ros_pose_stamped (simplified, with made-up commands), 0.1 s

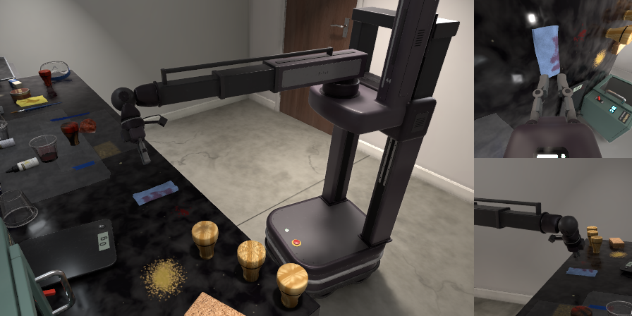R 865 147 993, -12 58 -80, -16 79 60, 14. Camera 917 1022 1515, -32 -79 -53, -93 38 -1
pose: {position: {x: 0.8652, y: 0.1473, z: 0.9925}, orientation: {x: 0.097, y: -0.944, z: -0.313, w: 0.034}}
gripper: {position: 0.0137}

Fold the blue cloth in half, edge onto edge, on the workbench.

pose: {position: {x: 0.8652, y: 0.1475, z: 1.0008}, orientation: {x: 0.097, y: -0.946, z: -0.307, w: 0.033}}
